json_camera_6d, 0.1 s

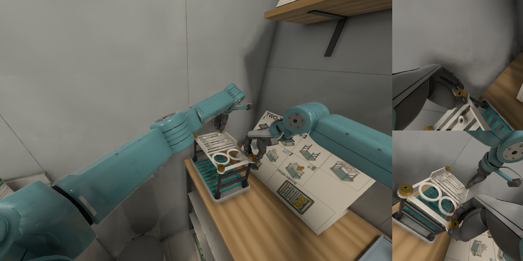R 211 94 490, 0 87 49, -33 -46 82, 20, tips 15 28 125, 24 63 126, 7 63 125. L 122 -11 675, -1 87 49, 27 47 -84, 18, tips 15 -30 125, 24 -63 126, 6 -65 125. Base. Head 34 29. Camera 508, 0 -87 -49
{"right": {"position": [0.211, 0.094, 0.490], "rotation": [-0.945, 0.155, -0.288, -0.327, -0.461, 0.825], "gripper": 0.020, "thumb": [0.015, 0.028, 0.125], "index": [0.024, 0.063, 0.126], "middle": [0.007, 0.063, 0.125]}, "left": {"position": [0.122, -0.011, 0.675], "rotation": [0.962, -0.127, 0.240, 0.271, 0.471, -0.839], "gripper": 0.018, "thumb": [0.015, -0.030, 0.125], "index": [0.024, -0.063, 0.126], "middle": [0.006, -0.065, 0.125]}, "base": [0.000, 0.000, 0.000], "head": [0.588, 0.511]}

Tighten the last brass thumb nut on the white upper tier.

{"right": {"position": [0.211, 0.094, 0.490], "rotation": [-0.970, 0.114, -0.215, -0.243, -0.473, 0.847], "gripper": 0.004, "thumb": [0.016, 0.039, 0.123], "index": [0.023, 0.058, 0.125], "middle": [0.007, 0.061, 0.124]}, "left": {"position": [0.122, -0.011, 0.675], "rotation": [0.984, -0.082, 0.158, 0.178, 0.482, -0.858], "gripper": 0.001, "thumb": [0.017, -0.050, 0.118], "index": [0.022, -0.054, 0.123], "middle": [0.005, -0.056, 0.122]}, "base": [0.000, 0.000, 0.000], "head": [0.588, 0.511]}
